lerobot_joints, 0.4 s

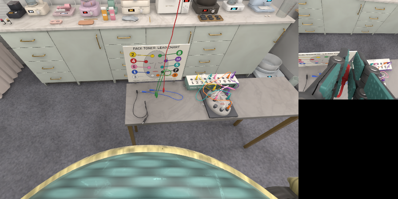R joints 139 37 69 110 90 83 84, 741 -121 663, 61 -17 -77, -27 -96 0, 11. Torso joints 790. Base. Camera 131 2 809, 59 0 -80, 0 -100 0
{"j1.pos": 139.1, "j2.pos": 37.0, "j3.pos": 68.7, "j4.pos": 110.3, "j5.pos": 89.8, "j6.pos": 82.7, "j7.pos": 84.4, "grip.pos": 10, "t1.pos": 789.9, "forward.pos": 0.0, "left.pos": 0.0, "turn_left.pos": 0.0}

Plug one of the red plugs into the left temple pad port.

{"j1.pos": 140.9, "j2.pos": 39.0, "j3.pos": 69.4, "j4.pos": 109.9, "j5.pos": 91.1, "j6.pos": 84.1, "j7.pos": 81.6, "grip.pos": 2, "t1.pos": 790.3, "forward.pos": -0.2, "left.pos": 0.0, "turn_left.pos": -0.1}
